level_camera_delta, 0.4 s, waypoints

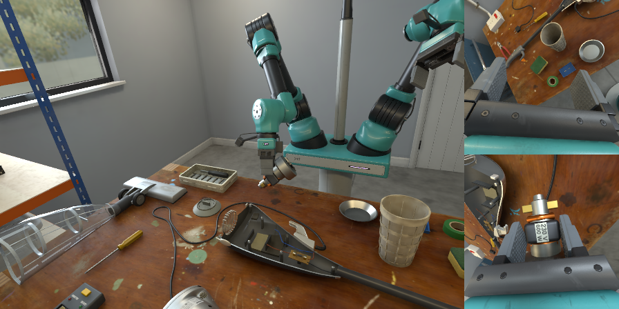R 72 409 747, -8 93 -35, 22 36 91, 50. L 474 131 634, -47 66 -59, -27 53 81, 94. Camera 540, -5 41 91, 99 11 0

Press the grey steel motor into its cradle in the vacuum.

R497486475496572462490 L500500500
